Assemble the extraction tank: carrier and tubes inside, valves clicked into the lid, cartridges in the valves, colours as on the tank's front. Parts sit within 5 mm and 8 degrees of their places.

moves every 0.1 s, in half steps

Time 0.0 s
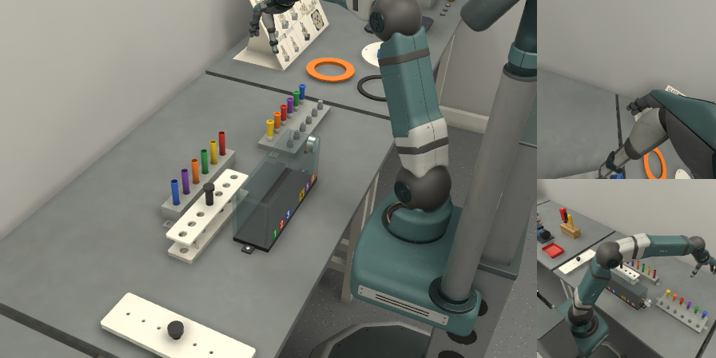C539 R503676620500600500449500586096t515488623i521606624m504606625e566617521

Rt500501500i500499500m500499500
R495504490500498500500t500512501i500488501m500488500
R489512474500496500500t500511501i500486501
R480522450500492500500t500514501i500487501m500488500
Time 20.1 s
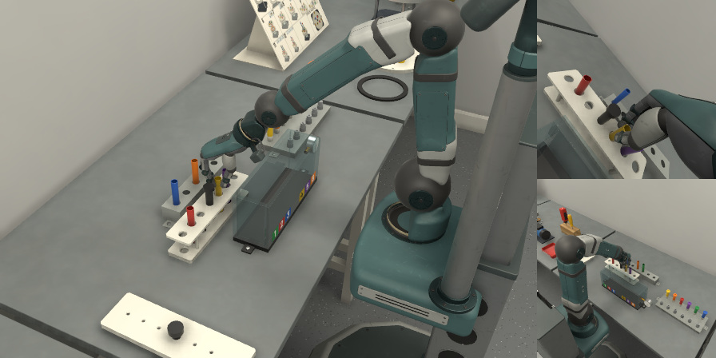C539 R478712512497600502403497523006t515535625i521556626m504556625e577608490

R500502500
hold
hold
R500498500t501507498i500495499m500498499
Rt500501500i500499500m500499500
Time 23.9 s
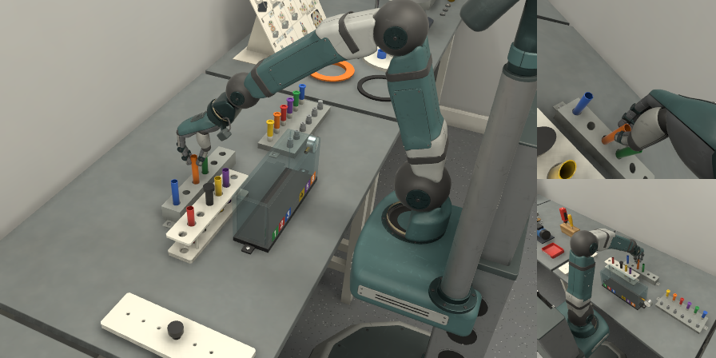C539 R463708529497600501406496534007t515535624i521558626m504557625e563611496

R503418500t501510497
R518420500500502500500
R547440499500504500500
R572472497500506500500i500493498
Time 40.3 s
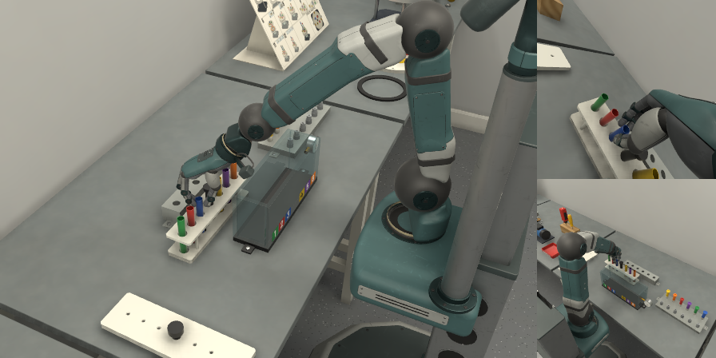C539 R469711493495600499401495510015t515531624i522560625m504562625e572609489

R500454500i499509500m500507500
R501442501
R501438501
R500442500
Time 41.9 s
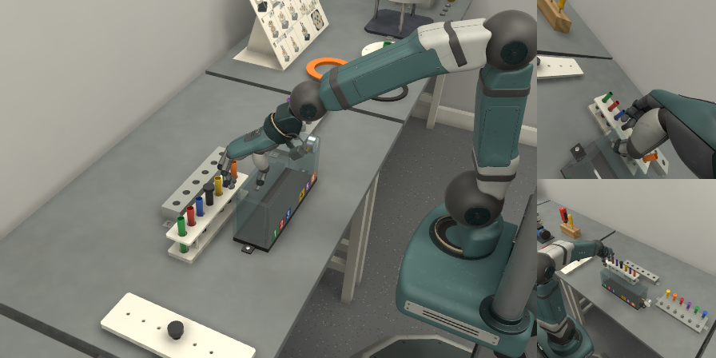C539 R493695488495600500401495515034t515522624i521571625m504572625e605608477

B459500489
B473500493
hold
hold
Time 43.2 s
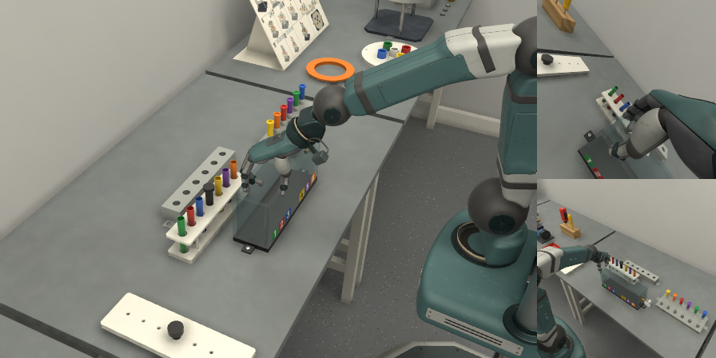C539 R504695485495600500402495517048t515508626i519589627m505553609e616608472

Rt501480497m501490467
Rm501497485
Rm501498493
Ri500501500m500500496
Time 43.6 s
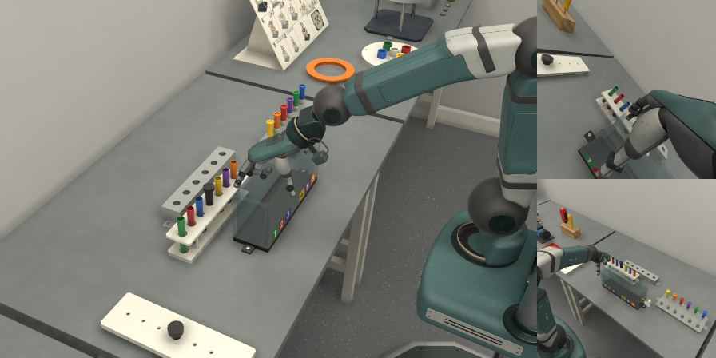C539 R504695485495600500402495517070t515489623i515605624m506543578e616608472

hold
R492500506500502500500t500511501i500482502m500501498
R477500514497506500500i500488502
R456500525496510499500t500514501i500488501
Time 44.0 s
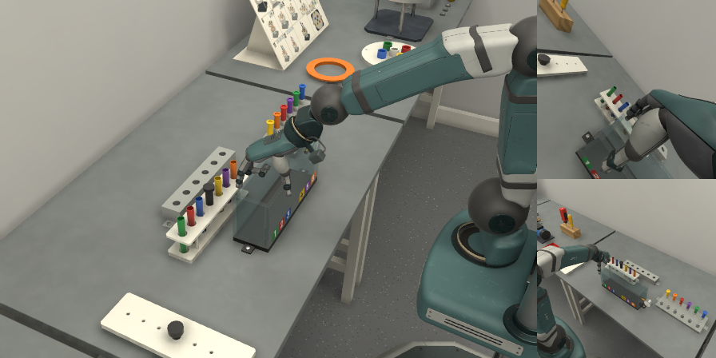C539 R502695487495600499402495519056t516497625i515593626m506544574e613608472

R438498536493514499500t500511500i500490500
R427498545492518500500t500512500i500490500
R421500550490518499500t500511500i500491500
R419506551492518500500t500511500i500490500
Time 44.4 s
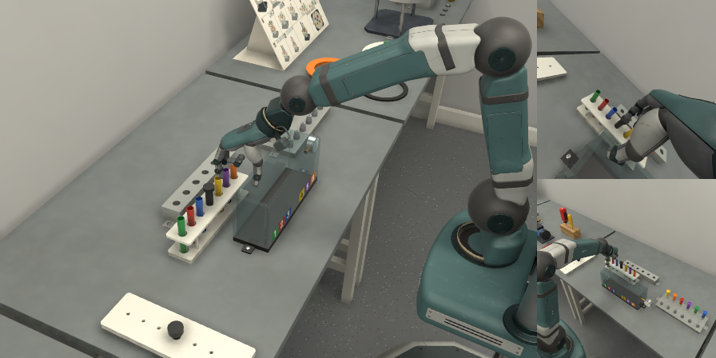C539 R488695495496600493405498530038t516510625i515582626m506544574e599610476

R422518548492516500500t500510500i500491500
R437530540494514500500t500502499i500496499
R460542526496508502500t500501500i500497500
R482536514499504501500t500499500i500497500
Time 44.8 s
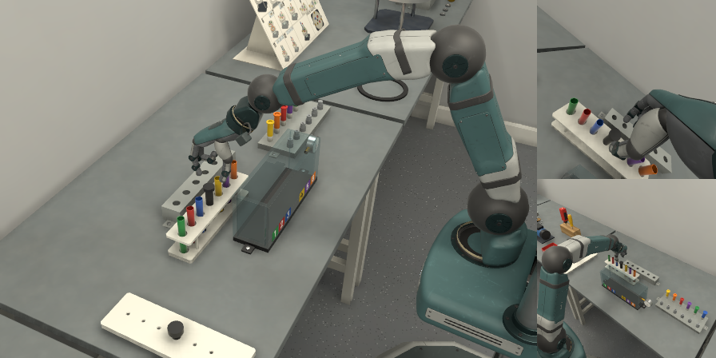C539 R474701503496599489408500539027t515517624i515575625m506544574e584616480

R495518506t500505499i501492499m500500499
Rt500503500i500499500m500500501
R501500501m500500501
Rm500500501
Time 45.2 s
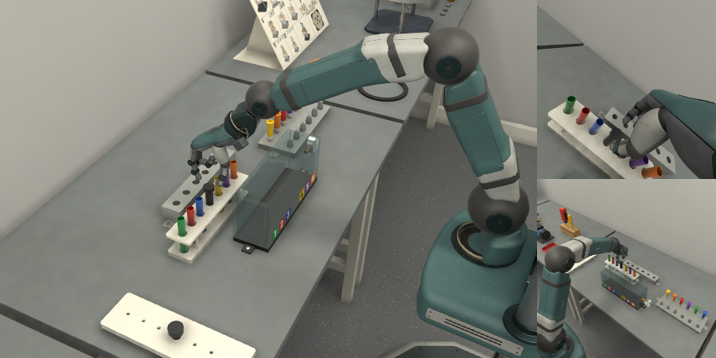C539 R473703503495599489408500540022t516520624i516571625m506544574e583617481

hold
R500502500
R500514500
R500526500
R500528500
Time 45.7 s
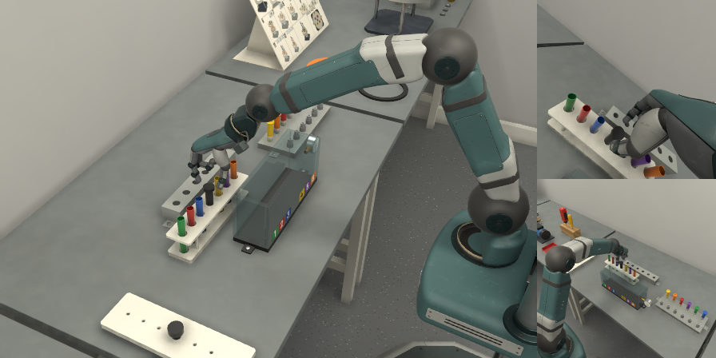C539 R474705504495599489408500540023t516520624i515573626m506544575e582617481

R500520500
R501510501
R500504500
hold
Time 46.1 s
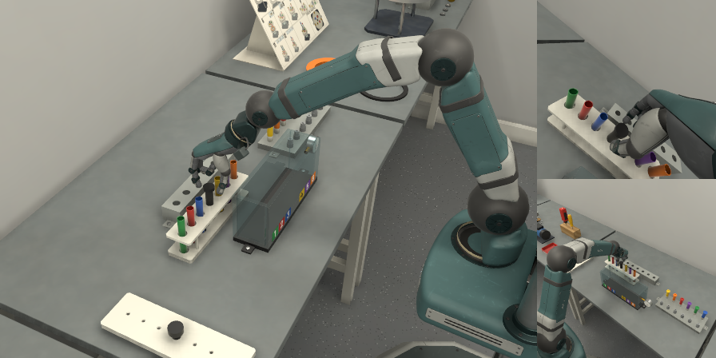C539 R474709504495599489408500540023t516520624i515573626m506544575e581618482

R500500500
Rt500506500i500494500
hold
Ri500494500
Rt500505500i500494500
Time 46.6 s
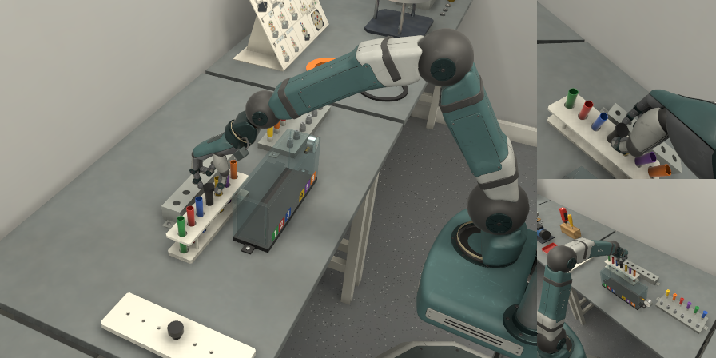C539 R474709504495599489408500540015t516525624i516567626m506544575e581618481

Ri500494500
Rt499504500i499498499
Rt500502499i500495498
Rt500506498i501492497m500500498
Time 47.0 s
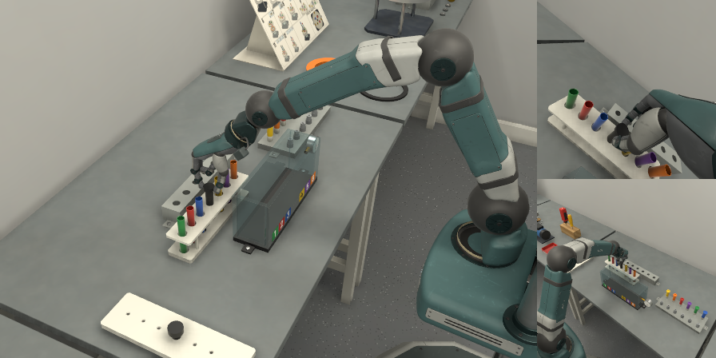C539 R473709504495599489408500540012t515527625i515565626m506544575e581618481

Rt501509497i502488497m500500497
Rt501511497i502488497m500500497
R500496500m500500497
R500488500m500500497
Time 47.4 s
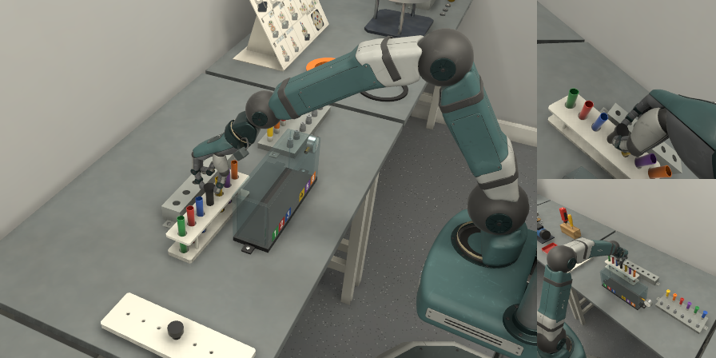C539 R474709504495599489408500540011t515528624i515563625m506544571e581618481

R500472500m500500497
R500446500m500500497
R501422501
R501402501m500500497
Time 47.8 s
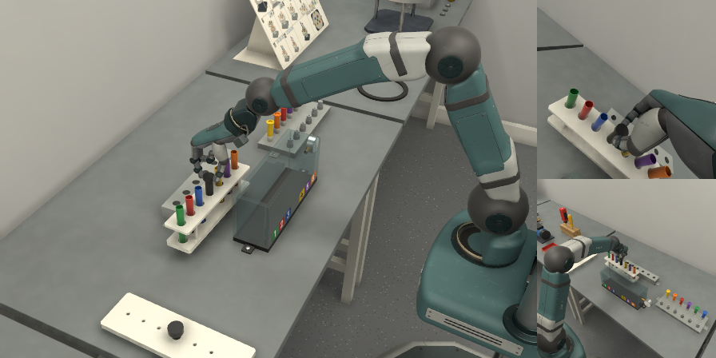C539 R473699504495599489408500540011t515528624i515563625m506544568e584616481

R500392500
R503394500m500500497
R507402501
R517422505501500499500m500501497
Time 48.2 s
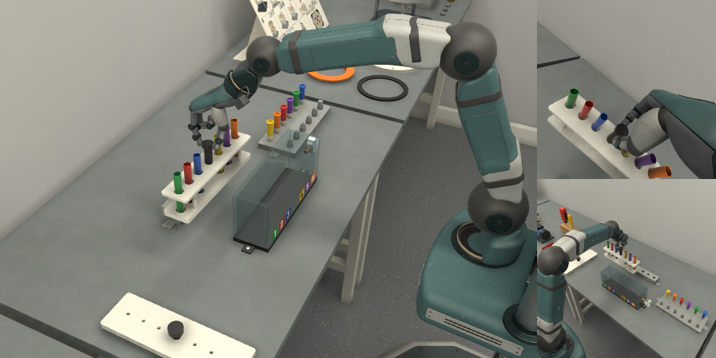C539 R474680504495599489408500540011t515528624i515563625m506544565e590614479

R532446510
R549470517504498498500
R566486522507498498500
R584496527508498497500
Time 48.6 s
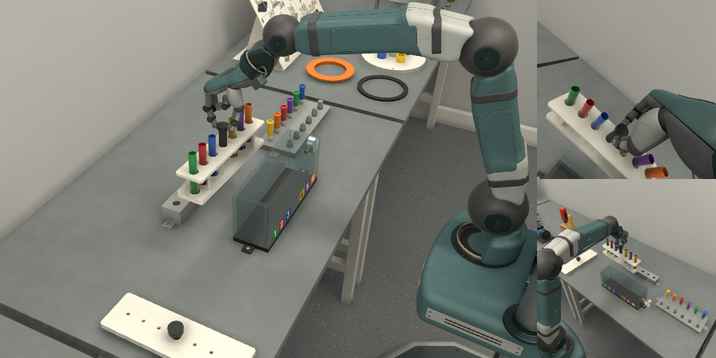C539 R482670506496600492408500539012t515528624i515563625m506545563e599611478

R595500532510498495500
R595500532510498495500
R587502529508498494500
R571506526507500495500
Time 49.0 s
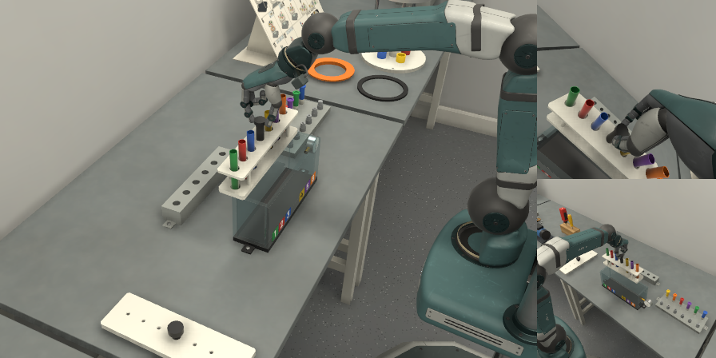C539 R503670513499600499408499538012t515528624i515563625m506545563e614608474

R554508521505500497500
R535504515504500496500
R520502510
R510500507
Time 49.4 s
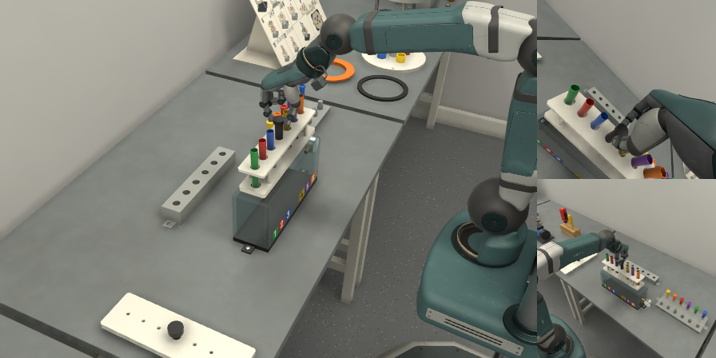C539 R511672516501600502408500538012t515528624i515563625m506545563e619608472

hold
hold
hold
R500498500
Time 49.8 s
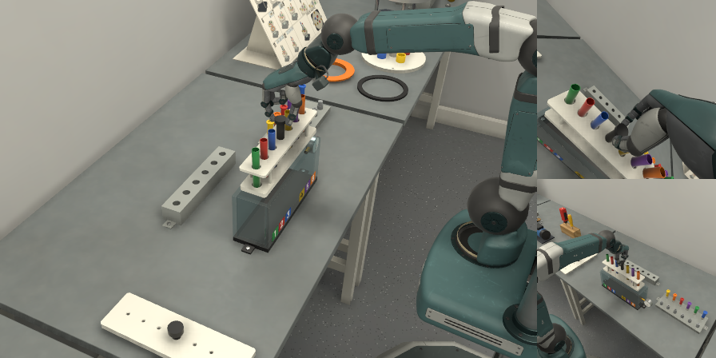C539 R512672516501600502408501538012t515528624i515563625m506545563e619608472

R500498500501498501500
R499500499503496500500
hold
hold
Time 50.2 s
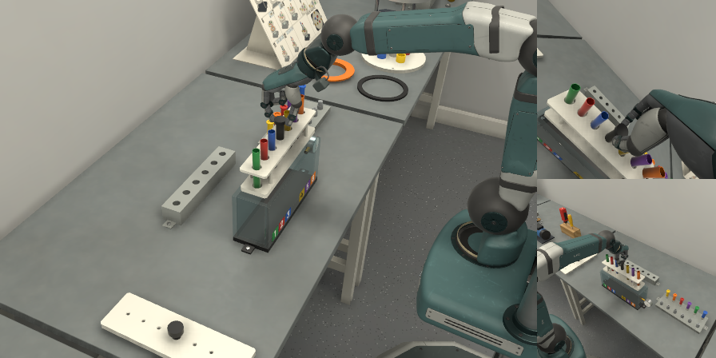C539 R512672516501600503407500537012t515528624i515563625m506545563e619608472

R500500500501498501500
hold
hold
hold
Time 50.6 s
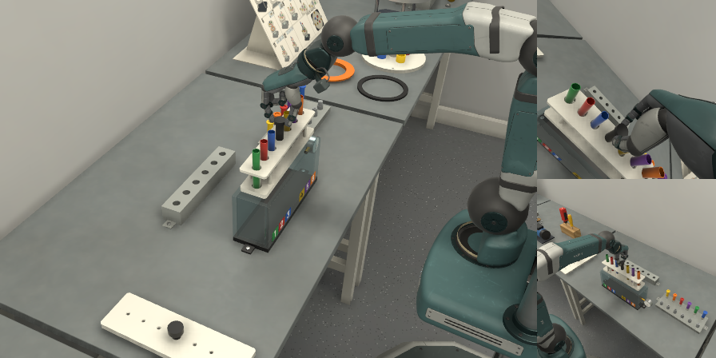C539 R512672516501600504407499536012t515528624i515563625m506545563e620607472

hold
hold
hold
hold
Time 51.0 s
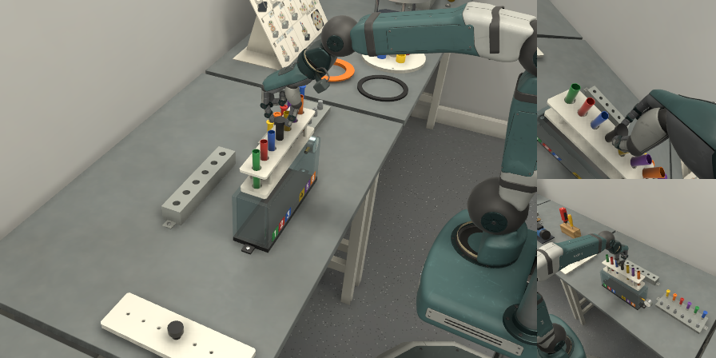C539 R512672516501600504407499536012t515528624i515563625m506545563e620607472

R501500501
hold
R500506500
R500514500
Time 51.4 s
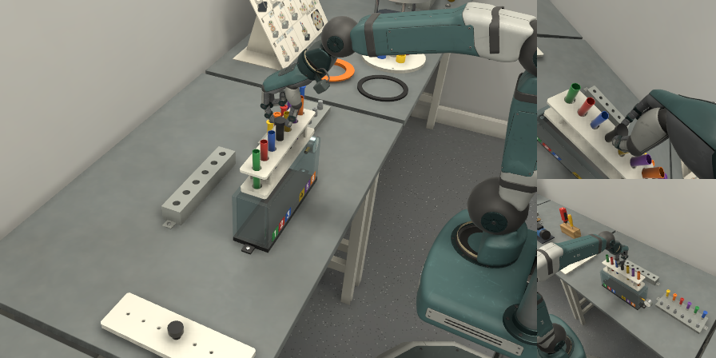C539 R512673516501600504407499536012t515528624i515563625m506545563e620607472

R500518500
R500516500
R500510500
hold
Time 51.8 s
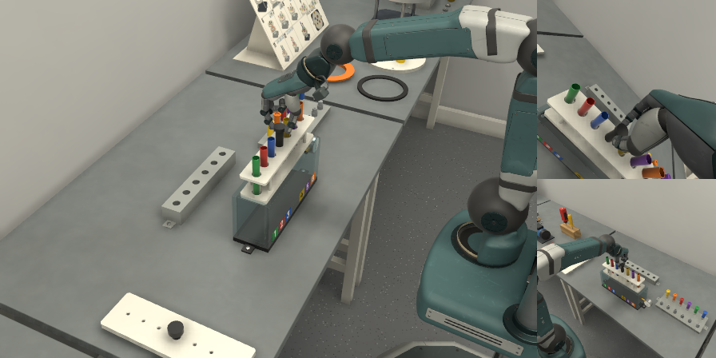C539 R512677516501600504407499536012t515528624i515563625m506545563e619608472

hold
hold
hold
R500508500
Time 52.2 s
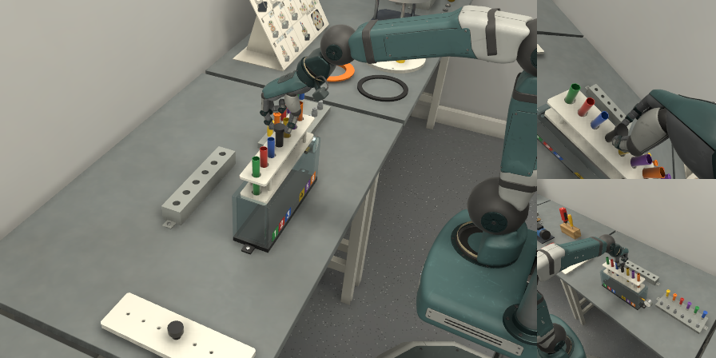C539 R512677516501600504407499536012t515528624i515563625m506545563e619608472

R501520499
R501536501
R503546505503498500500
R503554505
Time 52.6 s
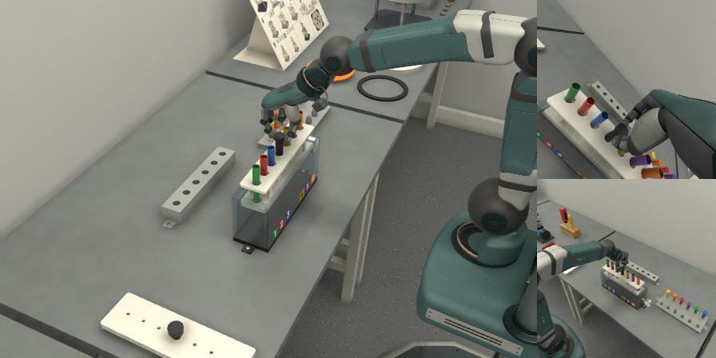C539 R512684517501600505406499535012t516528624i515563625m506545563e617608473

R503560505
R503562503
R501560501
R500554500
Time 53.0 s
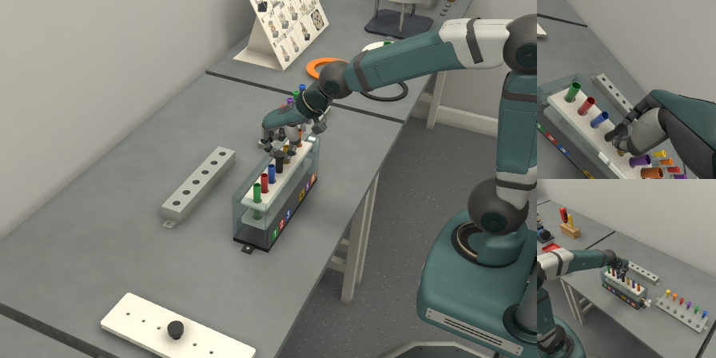C539 R512697517501600505406499535012t516528624i515563625m506545563e613608475

R500546500
R500534500
R501522501
hold
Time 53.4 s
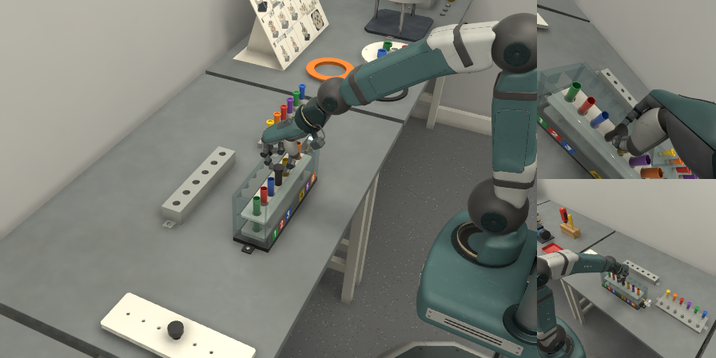C539 R512705517501600505406499535012t516528624i515563625m506545563e609608476

R500502500
R500500500
hold
Rt501508498i501493498
Rt500503499i500498499
Rt500499500i500501500
R500498500t500496500i500503500
R500494500t500494500i500505500
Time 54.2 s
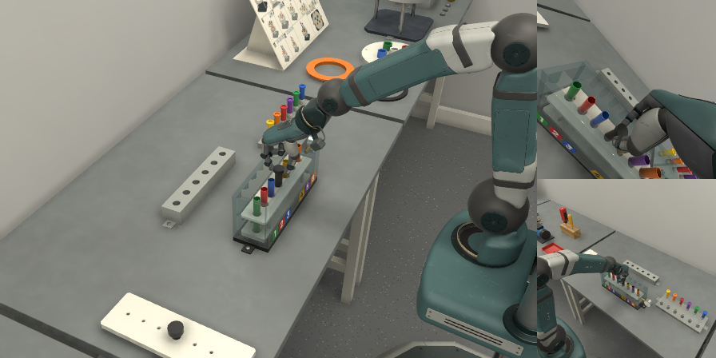C539 R512706517501600505406499535012t515527624i515564625m506545563e609608476

R500476500t500488500i500513500m500499505
R500456500t500488500i500515500m500499504
R498430496t500492500m500500506
R494416486501496499500t500499500i500504500m500500506
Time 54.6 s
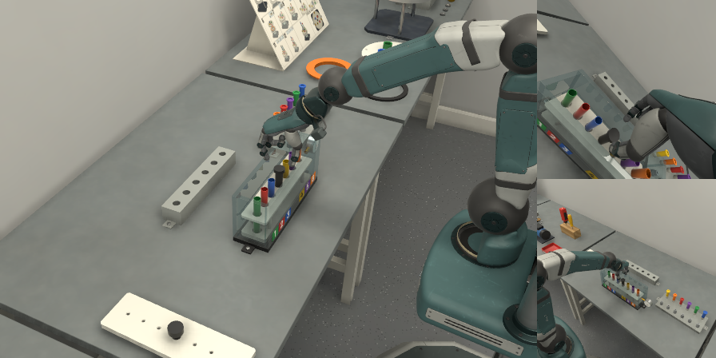C539 R512697517501600505406499535030t515516624i516578625m506544567e613608474

R481430461501486496500t500502500i500498500m500500506
R468460437501478493500t500503500m500499505
R457492419501470490500
R454512408502468489500
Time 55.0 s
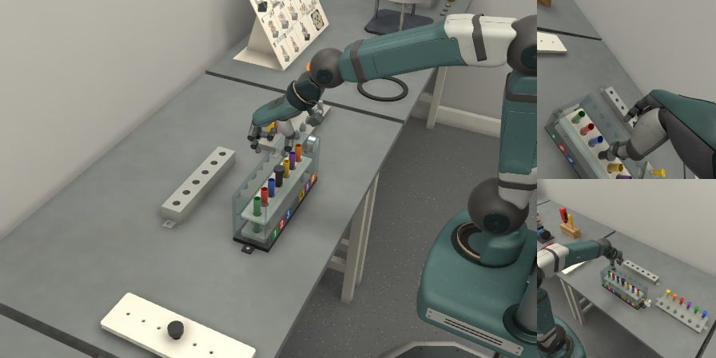C539 R506687506505600507402503521027t515518624i516576625m506543574e613608474

R452522401502466489500
R452524398504466490500
R452524398502468491500
R452524398502468491500
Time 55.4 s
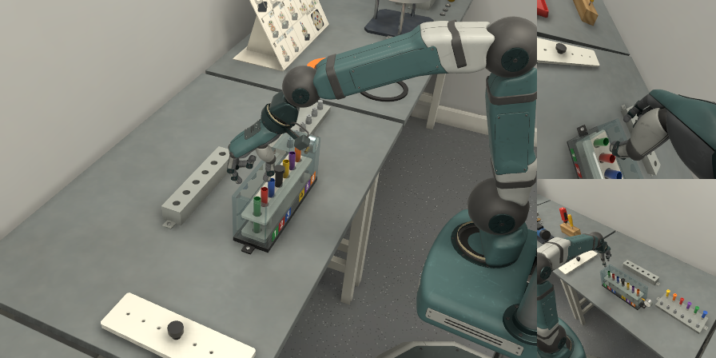C539 R497691486511599511401511497026t515518624i516576625m506543574e603609474

R452526398502468491500
R452526398502470491500
R453524399504470493500
R455524398504470493500
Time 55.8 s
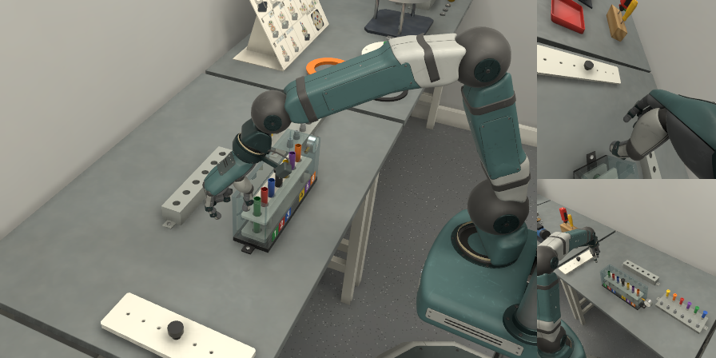C539 R487696466514598517405518475026t515518624i516576625m506543574e590613470

R455524398504472493500
R453526399505474491500
R455526401505474491500
R456526402504474493500
